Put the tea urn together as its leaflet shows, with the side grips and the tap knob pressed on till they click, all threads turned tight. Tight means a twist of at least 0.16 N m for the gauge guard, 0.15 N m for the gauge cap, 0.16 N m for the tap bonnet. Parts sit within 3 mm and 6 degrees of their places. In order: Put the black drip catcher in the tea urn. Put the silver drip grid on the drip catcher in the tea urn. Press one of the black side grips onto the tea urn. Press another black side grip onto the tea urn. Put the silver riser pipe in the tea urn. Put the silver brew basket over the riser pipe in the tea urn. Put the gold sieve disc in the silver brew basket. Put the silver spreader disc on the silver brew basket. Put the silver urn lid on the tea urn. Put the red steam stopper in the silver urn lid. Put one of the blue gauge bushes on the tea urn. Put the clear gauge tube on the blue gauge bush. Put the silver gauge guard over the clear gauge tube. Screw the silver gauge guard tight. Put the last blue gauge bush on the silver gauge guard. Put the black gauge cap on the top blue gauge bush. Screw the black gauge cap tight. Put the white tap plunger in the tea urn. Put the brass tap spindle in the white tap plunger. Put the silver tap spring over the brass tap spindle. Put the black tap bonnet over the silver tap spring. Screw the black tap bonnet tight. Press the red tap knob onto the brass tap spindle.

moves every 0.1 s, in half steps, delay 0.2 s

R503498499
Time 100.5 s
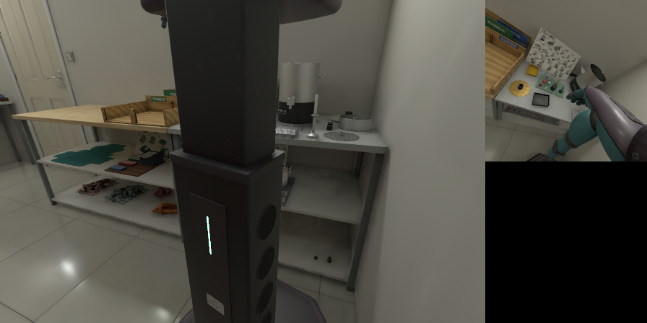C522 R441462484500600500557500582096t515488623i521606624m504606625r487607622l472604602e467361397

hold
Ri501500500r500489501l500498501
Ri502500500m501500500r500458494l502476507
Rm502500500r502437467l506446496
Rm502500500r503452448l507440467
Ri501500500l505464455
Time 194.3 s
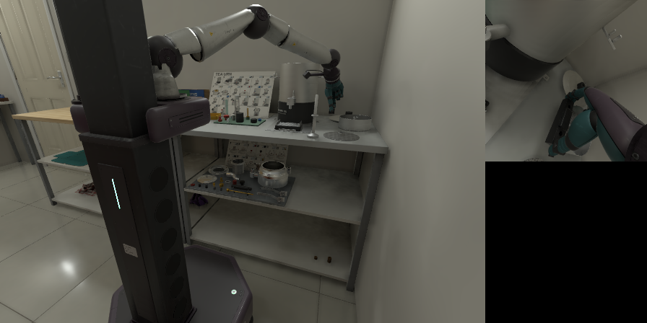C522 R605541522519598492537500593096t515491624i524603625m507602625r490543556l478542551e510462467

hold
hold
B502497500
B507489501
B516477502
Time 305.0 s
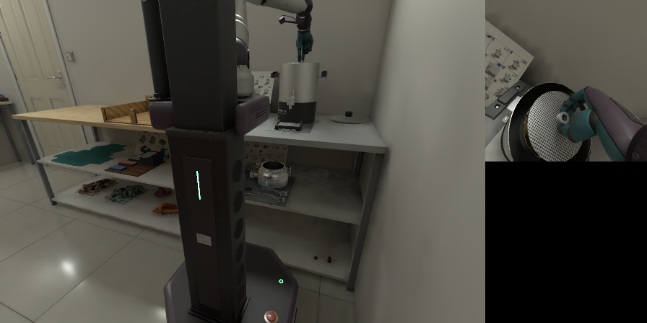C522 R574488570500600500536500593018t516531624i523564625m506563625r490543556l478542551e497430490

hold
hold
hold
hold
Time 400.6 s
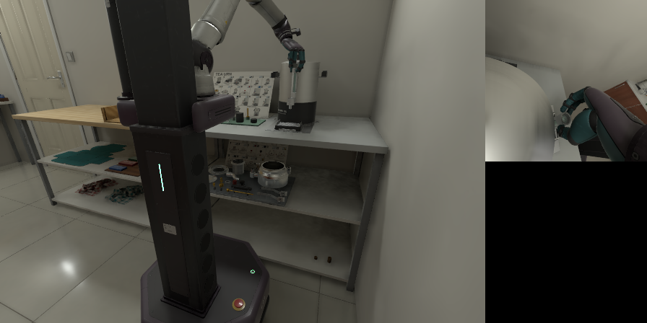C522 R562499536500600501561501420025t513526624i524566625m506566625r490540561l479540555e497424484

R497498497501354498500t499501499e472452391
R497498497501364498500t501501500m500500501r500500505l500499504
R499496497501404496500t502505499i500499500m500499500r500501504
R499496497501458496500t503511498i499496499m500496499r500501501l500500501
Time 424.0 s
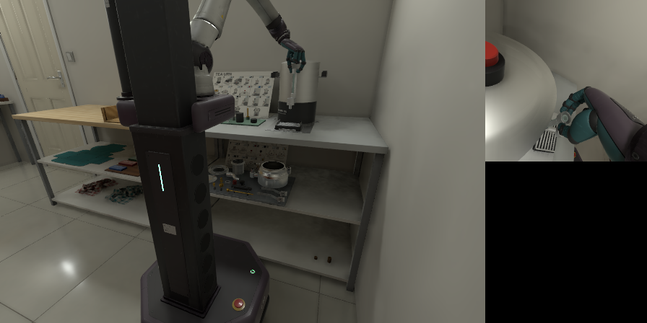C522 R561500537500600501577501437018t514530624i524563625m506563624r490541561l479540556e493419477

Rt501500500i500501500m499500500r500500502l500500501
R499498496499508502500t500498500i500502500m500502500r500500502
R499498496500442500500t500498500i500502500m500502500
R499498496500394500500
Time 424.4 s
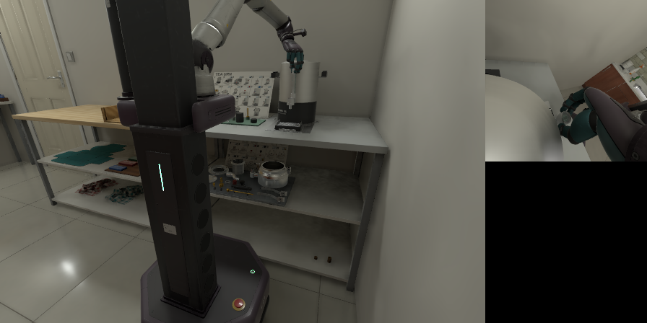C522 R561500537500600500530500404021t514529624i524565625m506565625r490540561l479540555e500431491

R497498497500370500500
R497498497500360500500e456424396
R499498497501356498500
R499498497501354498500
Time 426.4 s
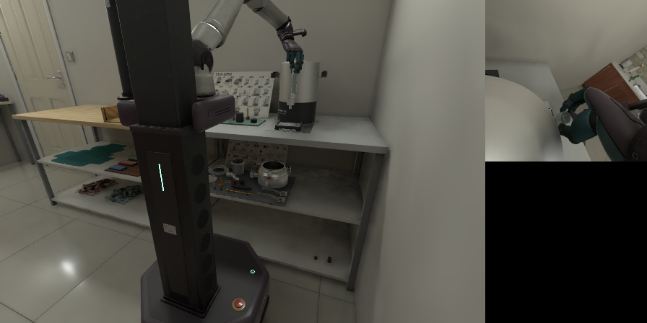C522 R561500537501600500527500404018t512530624i524564625m506563625r490542557l478541552e500431491

Rm500499500
Rt504505499i499498500
R501498496502496501500t501502500i500499500
R501498496502488501500t500499500i500501500m500501500
R501500496500458500500t500498500i500503500m500503500
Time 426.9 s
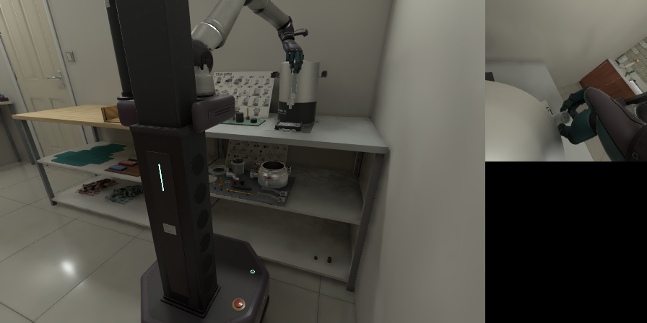C522 R561500537501600500524500403019t513530624i523565625m506563625r490543556l478542551e501432492

R501500498500426500500
R499498497500400500500i500501500e463436436
R499498497500390500500
R499498497500386500500
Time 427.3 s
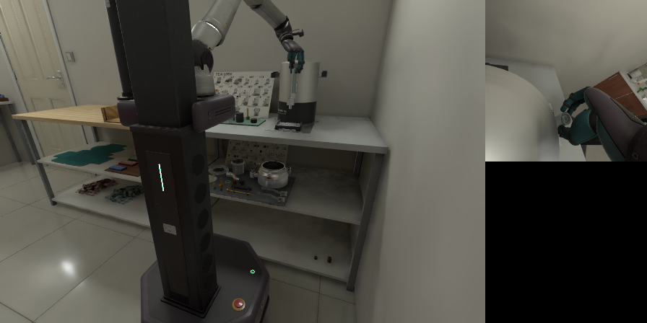C522 R561500536500600500548500412025t512527624i524567625m506566625r490543556l478542551e498428489

R498498499499390497500t502501500i500495500m501496500r500498510l501497509
R496498499501422498500
R496498499501460498500t502501500i500495500m500496500
R498498499500492500500t502508498i500497499m500498499l500500501
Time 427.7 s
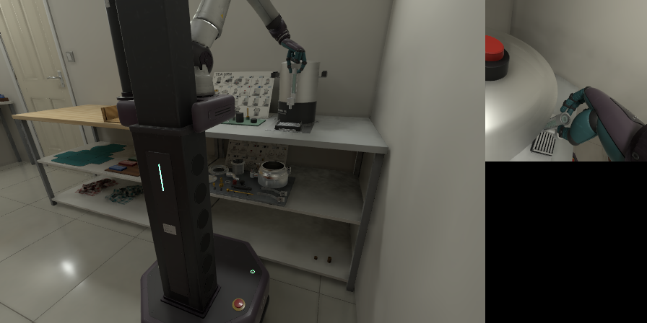C522 R561500536500600500590500457023t514526624i524564625m506564625r490541562l479539556e492418476

R498500499500512500500t502524493i498490496m499492496r500500498l500501498
R498500499500544500500t504536485i497484493m499486493r500500497l501500497
R499498497500572500500t505537483i497482493m499484492r500500497l501500497e526534553
R501498498500580500500t506536483i497480492m499482491r500500497
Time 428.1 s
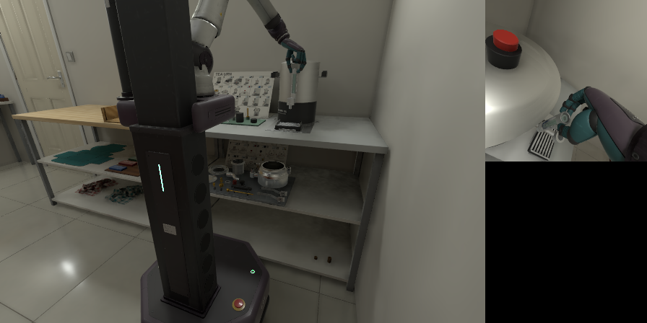C522 R561500536500600500593500462017t514530624i524563625m506562624r490541565l479539558e491416473

R499498496500572500500i497481493r500500497l500500498
R499498496500564500500t509533485i497483493m500483492r500500497l500500498
R498498495500558500500t510530487i497484494m502485493r500500497l500500498
R499498496500556500500t511527489i497487495m502487494l500501498
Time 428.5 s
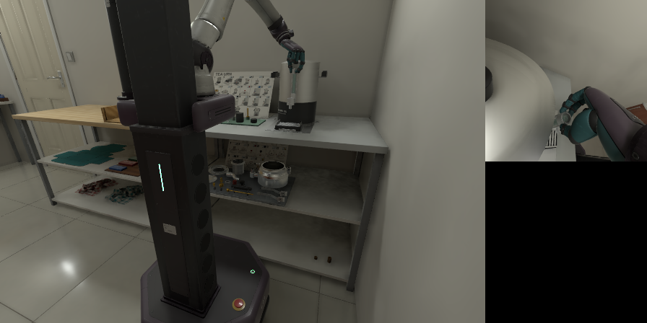C522 R561500537500600500570500428015t509532623i524562625m504562624r490540561l479539555e494421481

R499498497500556500500t511524492i497488496m501488495r500501497l500501498
R501498498500556500500t511521493i498489497m499490496l500501498
R501498498500554500500t512519494i498490497m499491496
R501498498502538501500t513518495i498491497m499492497r499501499l500501499
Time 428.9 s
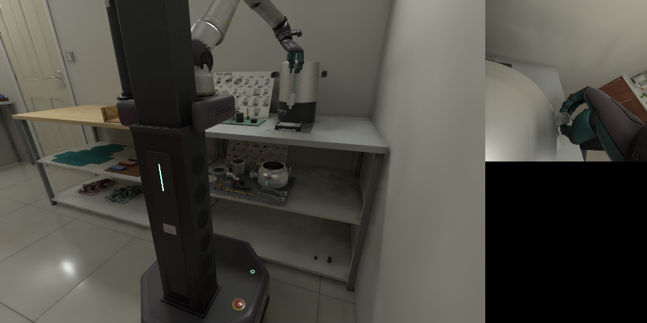C522 R561500536501600500544500410015t508532623i524562625m507561624r490541557l479540552e497427488

Rt514516495m499493497
Rt515515496r499502499l500501499
R503498499500504500500t515515496m500494498
Rt514517495i497488496
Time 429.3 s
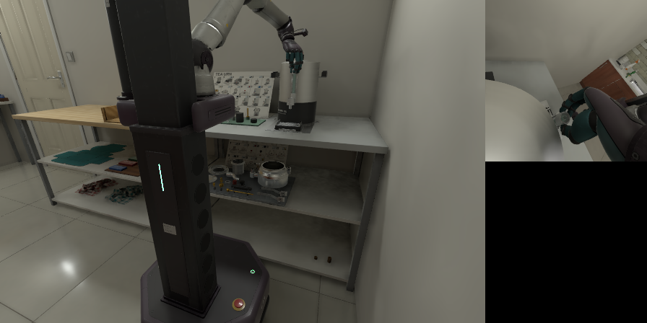C522 R561500536500600500525500403015t509532623i525563625m506560624r490542556l478541551e500432492

Ri497487496m500497499
Rt514517495
hold
Rt508508498i499493498m500498499
Rt500499500i500499500m501500500
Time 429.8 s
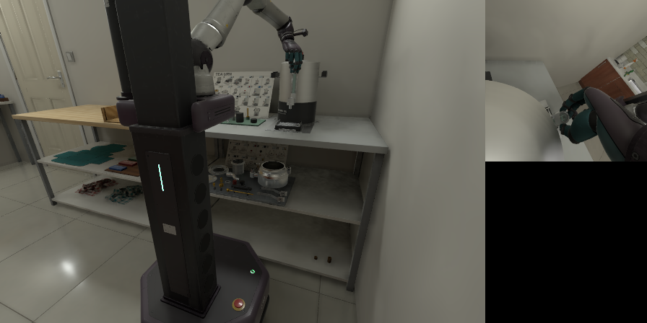C522 R560500536500600499524499403014t510532623i524564626m506559624r490543556l478542551e500432492

Rt500498500i500502500m500502500
Rt501496500i500504500m500504500
Rt503493500i500507499m500509500r500499502l500499501
Rt505493501i500505500m500510501r501497504l501498505
Rt504496501r500499505l500499504
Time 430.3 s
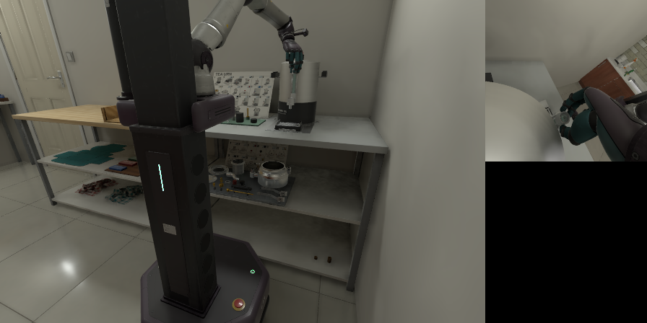C522 R561500536500600500523500403022t509528624i524567626m506563624r490543556l478542551e501432492

Rm500502501r500499503l501498504
R499490497t501501500r500500502l501499504
R499476497t501501500r500500502l501499504
R499462497r500500502
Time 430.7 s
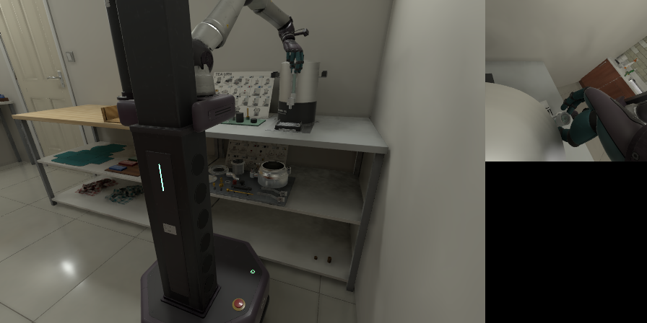C522 R561500536500600500524500403033t514522624i524571626m506571625r490541561l478539556e501432492

R499456497r500500502
R499464497r500500502
Rr500500502
R498490499
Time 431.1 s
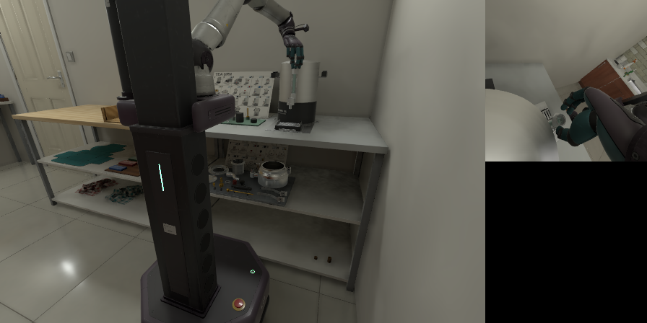C522 R561494536500600500524500403032t515523624i524571626m506570625r490541564l479539559e500431492

Rr500499501
hold
Rr500500501
hold
hold
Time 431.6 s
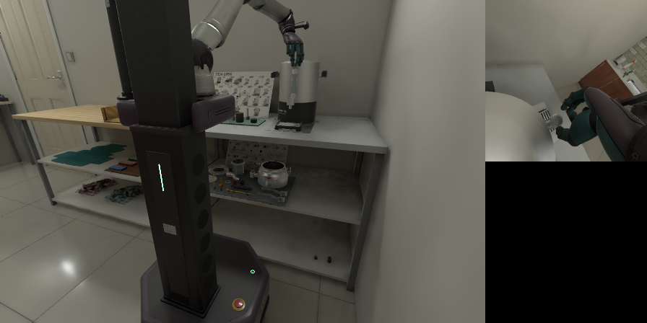C522 R561492536500600500524500403032t515523624i524571626m506570625r490540566l479539559e500431492

R488496504500492500500t500501500i500498500m501499500
R474492514500484500500e489490494
R452486528500472500500
R438482538500464500500
R425478546500456500500
R417476549500452500500
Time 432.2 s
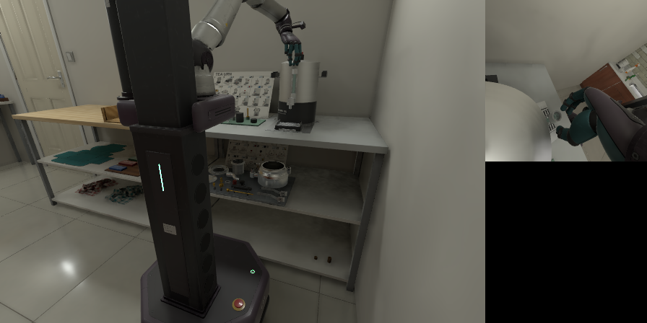C522 R558492539500600500531500405030t515524624i524569626m507569625r490540566l479539559e498430491

R414478553500450500500
R414480553500450500500
R416486551500450500500
R420492548502450501500
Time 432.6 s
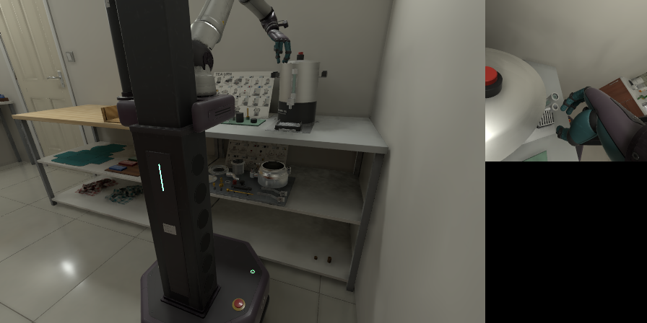C522 R545488547500600500554500416030t515524624i524569626m507569625r490540566l479539559e490425489

R423502545502450501500
R425512544500450500500e478486490
R430522543500450500500
R433532540500450500500
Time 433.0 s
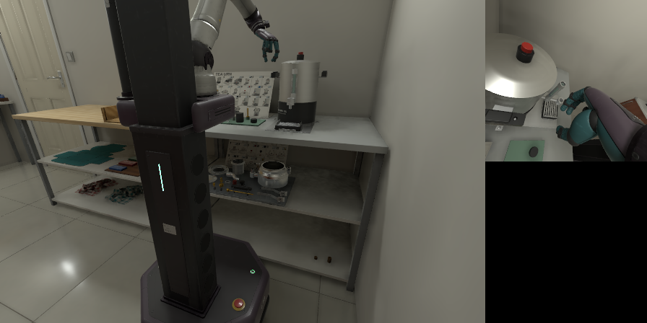C522 R532487555500600500576500435030t515524624i524569626m507569625r490540566l479539559e483421487

R438540538500450500500
R439548536500450500500
R441560535502450501500
R446570532502450501500
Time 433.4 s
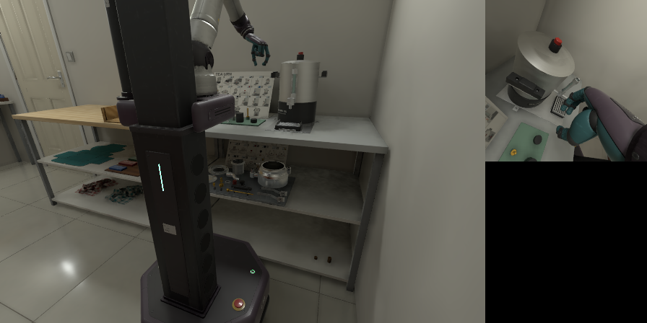C522 R520492562500600500591500459030t515524624i524569626m507569625r490540566l479539559e480419486

R450576529502450501500
R450580529500450500500
R450584527500450500500
R452586528500450500500
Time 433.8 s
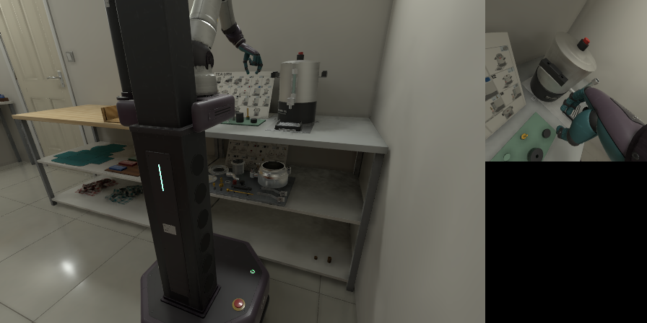C522 R511502568500600500599500486030t515524624i524569626m507569625r490540566l479539559e478419486

R452586528502450501500e505516521
R452586530502450501500e509520524
R452586528502450501500
R452584528500450500500
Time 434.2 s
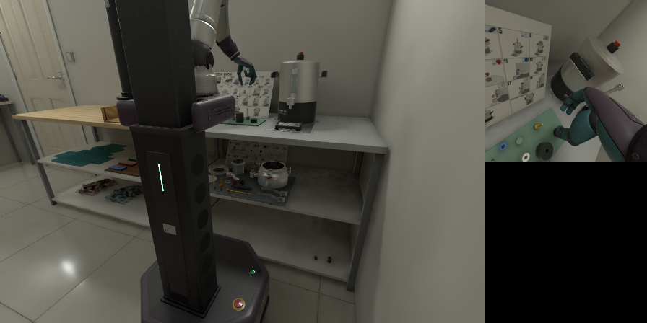C522 R503517573500600500599500514030t515524624i524569626m507569625r490540566l479539559e478421489

R450586527500450500500
R452584528500450500500
R452586528502450501500
R452584528502450501500
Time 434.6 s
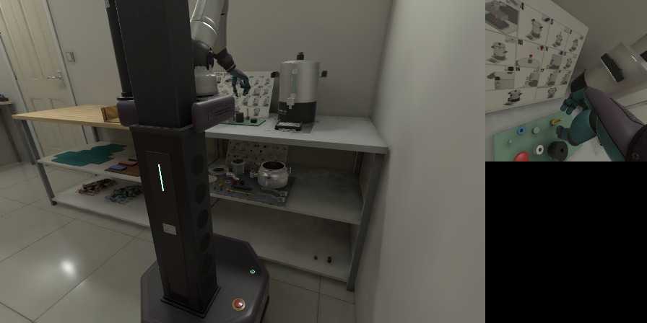C522 R495531578500600500591500542030t515524624i524569626m507569625r490540566l479539559e478425494

R455584527502452501500
R458578523500456500500e503542541
R471568515500468500500
R485554507
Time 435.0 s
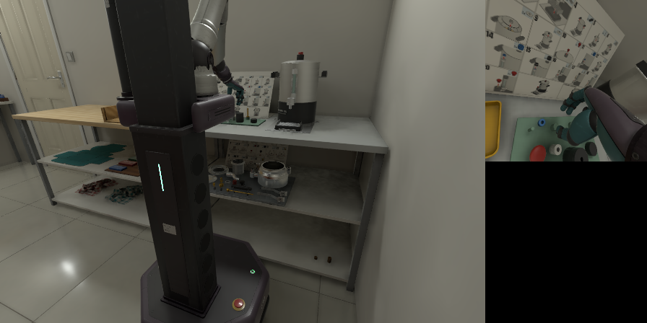C522 R487545583500600500576500565030t515524624i524569626m507569625r490540566l479539559e478431501

R495534502
R498516499
hold
hold
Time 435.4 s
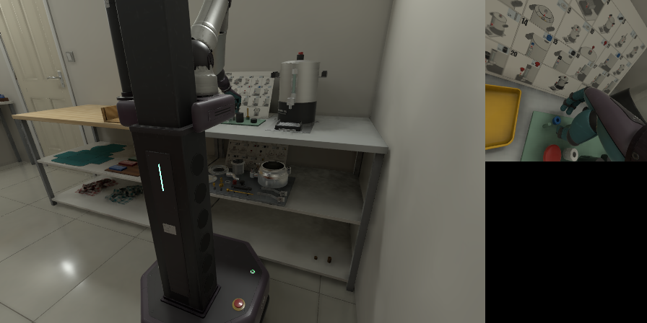C522 R483555586501600499566500575030t515524624i524569626m507569625r490540566l479539559e478436506

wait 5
R503498499
hold
hold
hold
R501508496
R501518496501498503500t500505500i500494500m500495500
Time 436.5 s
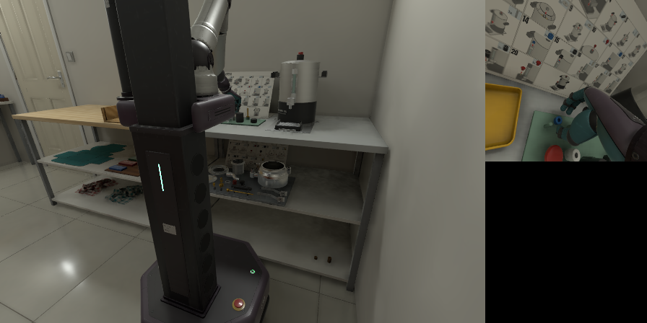C522 R483556586501600500566500575030t515524624i524569626m507569625r490540566l479539559e477436507

R501526496
R501524498t500505500i500493500m500495500
R501516498500500500500t500504500i500494500m500495500
R501508498t500504500i500494500m500495500
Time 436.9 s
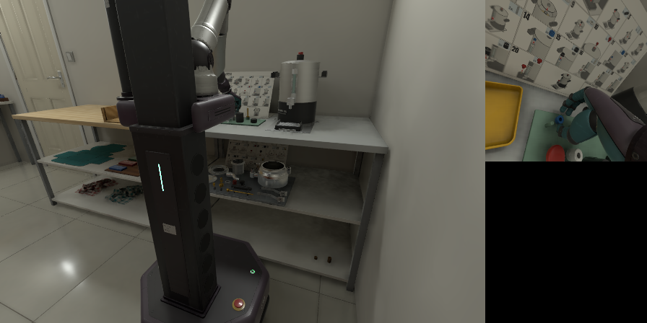C522 R483558586500600500565500576022t515528624i524564626m507565625r490540566l479539559e477438508

Rt500504500i499493500m500495500
Rt500505500i499493499m500495500
Rt500502500i499497499m499499500
Rt501507497i499497498m499498498r500500499
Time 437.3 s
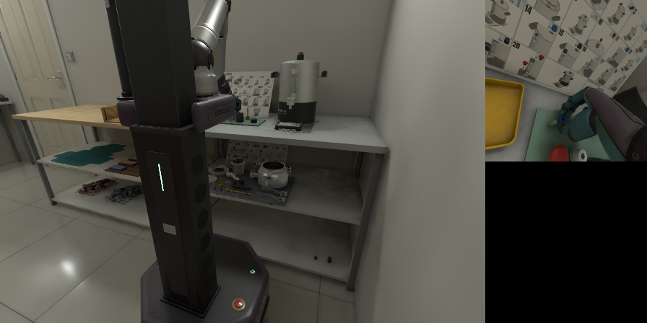C522 R483560586500600500565500576012t515532625i524558626m507560625r490540566l479539559e477439509

Rt501511496i499495498m499497498r500500497l500500498
Rl501500497
Ri499494498m500496499r500500497
Rr500500497l501501497
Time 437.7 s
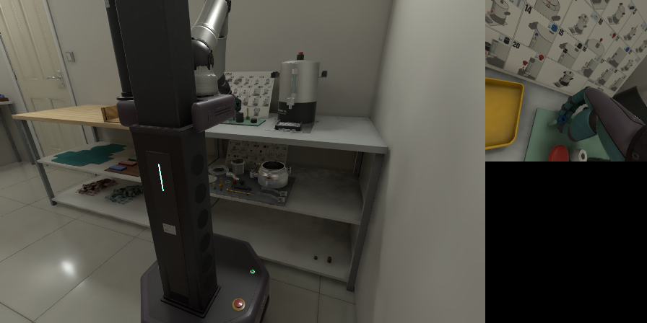C522 R483560586500600500565500576010t515533624i524557626m506559625r490540565l479539559e477439509

Rm500496498r500500497
hold
R501486498r500500497l500500498
R501468496
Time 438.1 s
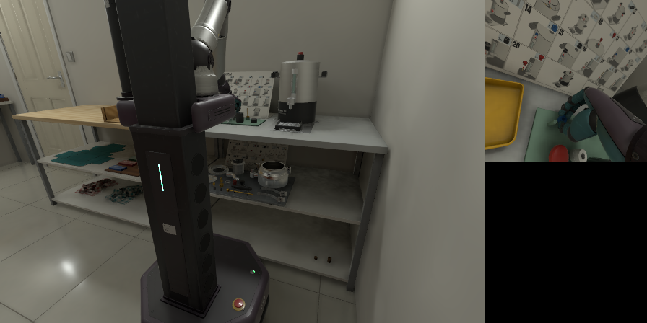C522 R483560586500600500565500576009t515534624i524556626m506558625r490540561l479539555e477439509

R512442483500504500500
R528422461500512500500r500501498l500501499
R547408438500518500500
R559402423500522500500
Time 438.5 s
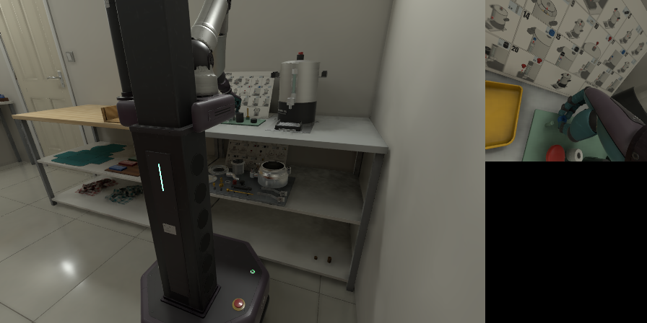C522 R484556585500600500566500575009t515534624i524556626m506558625r490540558l479540553e477436507

R566400415500522500500r499501499l500501499
R567400411500524500500e514430399
R568400409500524500500
R568400409499524502500i498494498r500502499
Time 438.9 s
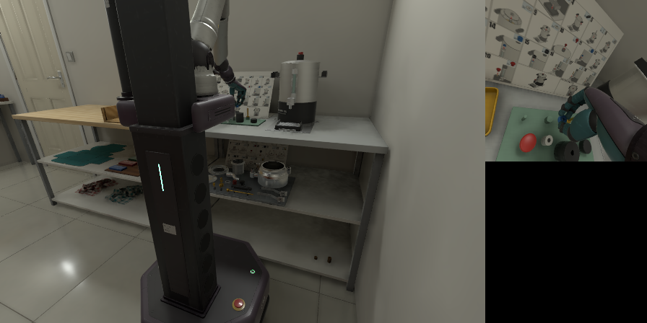C522 R492541575500600500574500568009t515534624i524556626m506558625r490541557l479541552e479424494

R571402411497526501500
R576402414497526501500
R583404421498526499500
R591408426500526500500
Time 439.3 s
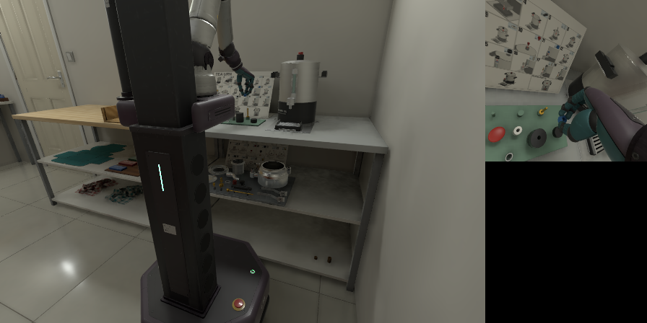C522 R503525560500600501582500557009t515534624i524556626m506558625r490543556l478541551e480414476

R600412433500526500500
R610418441500526500500
R617424450500526500500
R625428459500524500500
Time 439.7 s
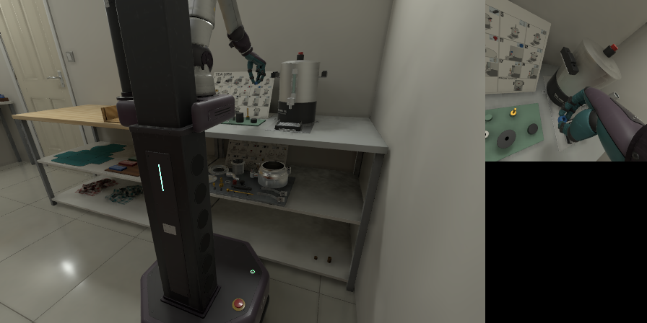C522 R518510548500600501590500544009t515533624i524556626m506558625r490543556l478541551e477408462

R629434464500524500500
R632436468500524500500
R629442469500524500500e540510508
R624448471500524500500
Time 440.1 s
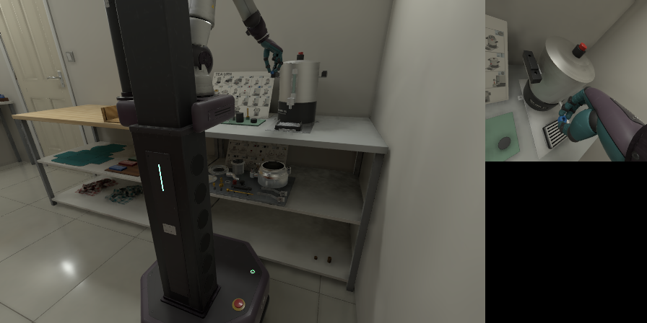C522 R538498542499600501595500531009t515534624i524556626m506558625r490543556l478541551e478408458

R600470475500520500500
R563500484
R529516491
R510514497
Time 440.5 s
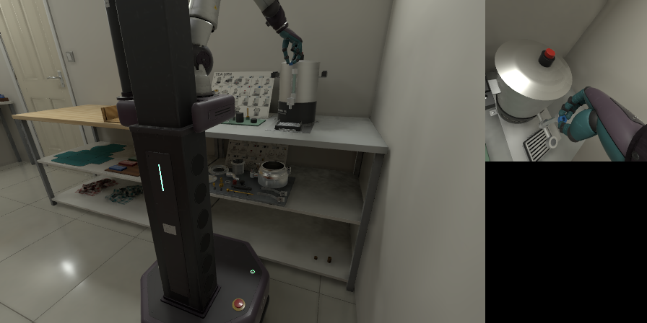C522 R558490537499600501598501518009t515534624i524556626m506558625r490543556l478541551e484410459

hold
hold
hold
R499500497
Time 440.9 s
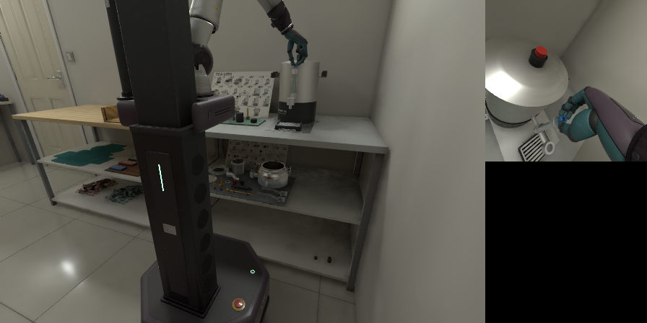C522 R562492537499600500599501516009t515533624i524556626m506558625r490543556l478541551e487410461

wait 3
R499506497503500499500
R496514499504500499500
R496518499
R497518497
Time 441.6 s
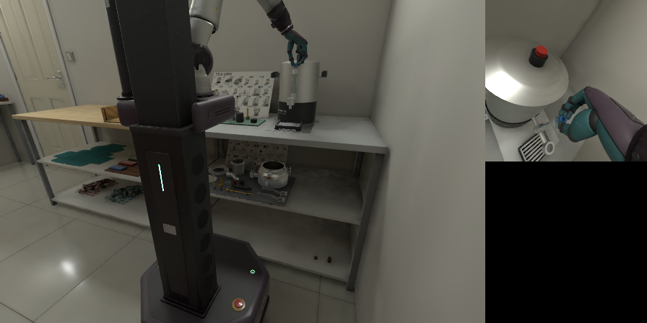C522 R562492536499600501599501516009t515533624i524556626m506558625r490543556l478541551e486410461

R499514497
hold
hold
hold
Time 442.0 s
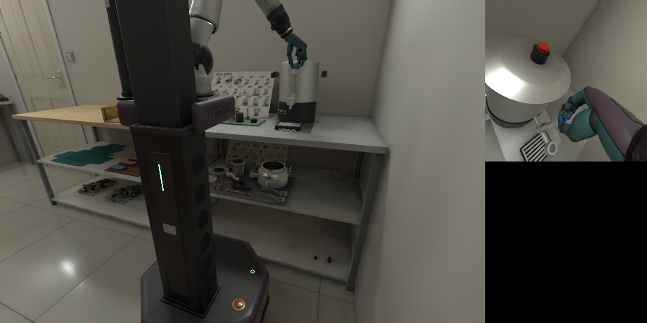C522 R561495537499600502599500516009t514533624i524556626m506558625r490543556l478541551e487411461

hold
hold
Rt500510497m500497499
hold
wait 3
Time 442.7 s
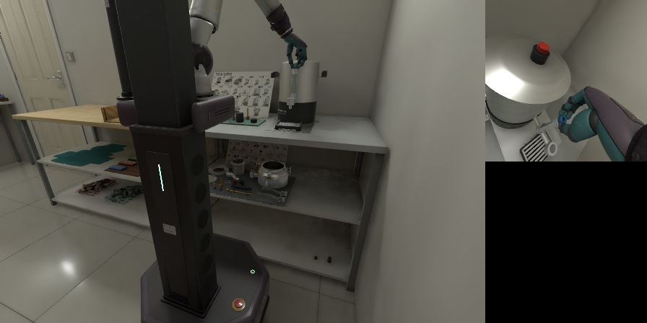C522 R561495537500600502599500516009t513533624i523556626m506558625r490543556l478541551e487411461

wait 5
R499504496
hold
R501504496
Rt502509498i499494498
R501504498
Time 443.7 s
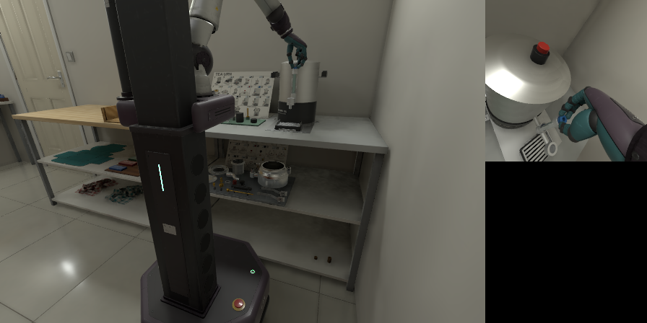C522 R561495537500600503599500516009t513533624i523556626m506559625r490543556l478541551e487411461

hold
R500504500
R498504499
hold
R496506499
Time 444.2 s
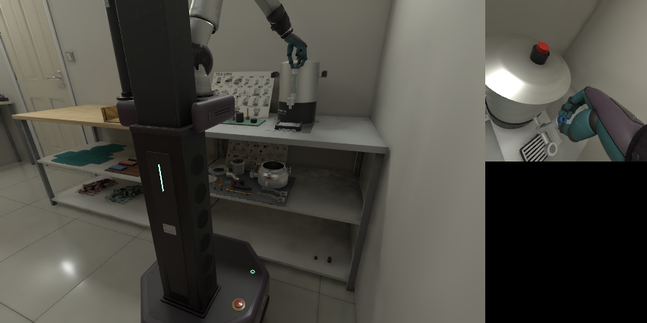C522 R562495537500600502599500516009t514533624i523555625m506558625r490543556l478541551e487411461

hold
R497506497t502511497
hold
R498506495
hold
R499506496
R501506496
hold
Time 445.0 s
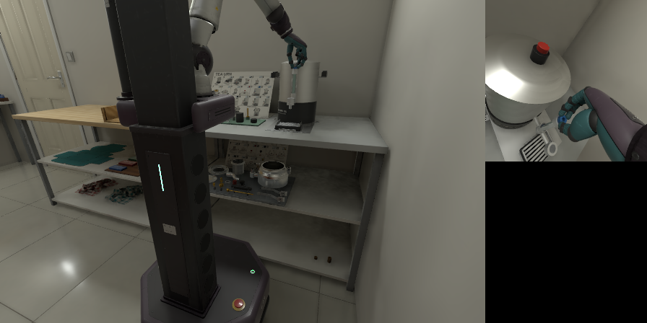C522 R561495537500600503599500516009t514533624i524556626m506558625r490543556l478541551e486410461

R503506499
R502506501
R500506500
R498506499
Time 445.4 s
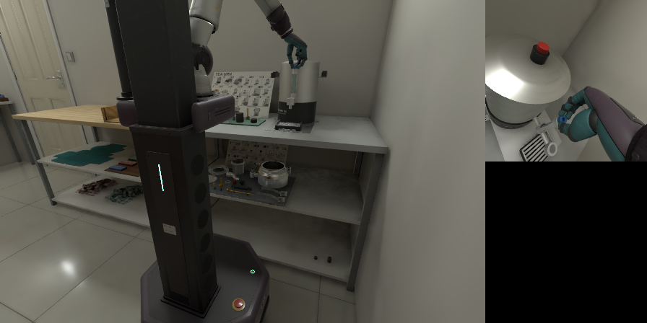C522 R562495537500600503599500516009t514533624i524555625m506558625r490543556l478541551e487411461

hold
R499504497
hold
R499502497
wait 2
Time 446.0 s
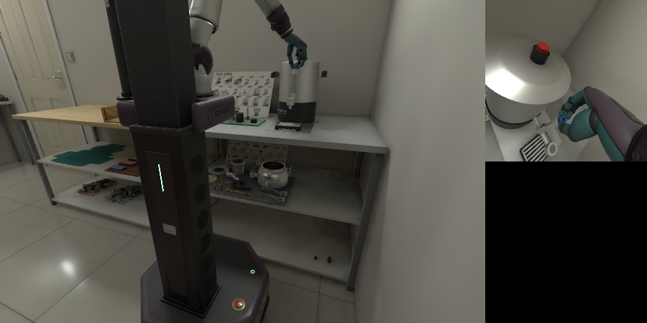C522 R562495537500600502599500516009t514533624i524555625m506558625r490543556l478541551e487411461

hold
hold
R499498497
R499492497
R499488497
R499484497
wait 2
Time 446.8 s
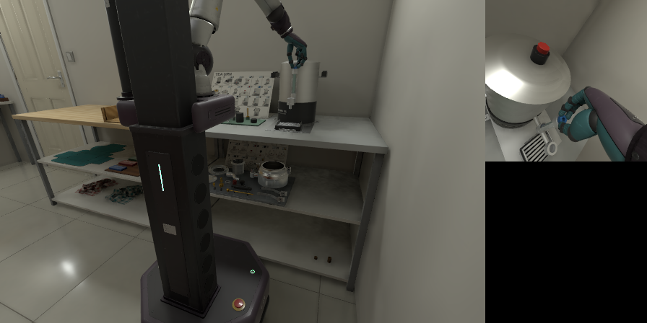C522 R561495537499600502599500516009t514533624i524555626m506558625r490543556l478541551e486410461

hold
R501498498t503510497
hold
hold
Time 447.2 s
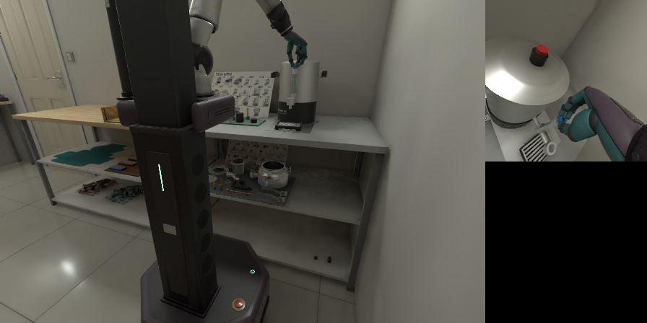C522 R561493537499600502599500516009t514533624i524556626m506558625r490543556l478541551e486410461

hold
hold
hold
hold
R496500499
